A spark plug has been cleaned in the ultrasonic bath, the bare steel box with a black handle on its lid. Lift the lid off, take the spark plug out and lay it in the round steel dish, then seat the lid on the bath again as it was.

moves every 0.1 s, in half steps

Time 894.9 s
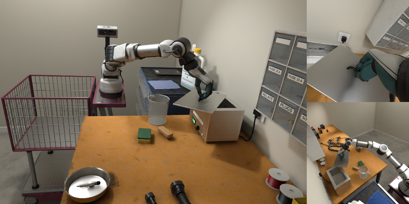C523 R562589491504599511592500460000t515542623i520553624m504550624r487549621e456562545

R555494584502466499500i500492497
R554496582502466499500
R553494585500464500500i500491497
R551496581500464500500
R551498581501464497500
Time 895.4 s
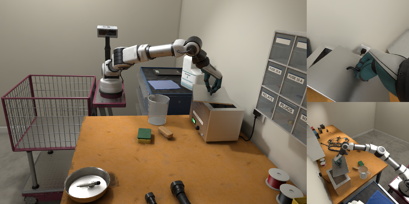C523 R577590512501599512600500491000t515542623i521552625m504550623r488549621e466564547

R548508576502466499500
R543516570500468500500
R531522549500476500500
R519518533500482500500
R508510518
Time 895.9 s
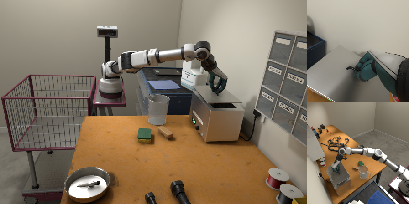C523 R586595526498599512599500515000t515542623i522552625m504550623r488549621e475569549

R501500509
hold
hold
hold
hold
R498496501499498498500
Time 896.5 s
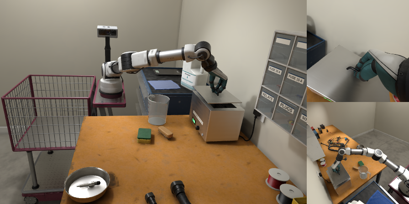C523 R586595527498599512599500515000t515542623i522552625m504550623r488549621e475569549

hold
R496496500500500500500
hold
hold
Rt502510497m500499500r500497498
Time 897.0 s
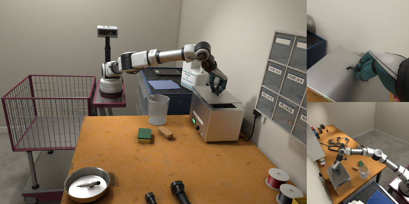C523 R586596526498599512599500515000t515542623i522552625m504550623r488549621e475570548

R499496503
R506504503501498502500
R514512504503494505500
R518518503503494505500
R514518501501496506500t501511496i499491497m500499500r501499500
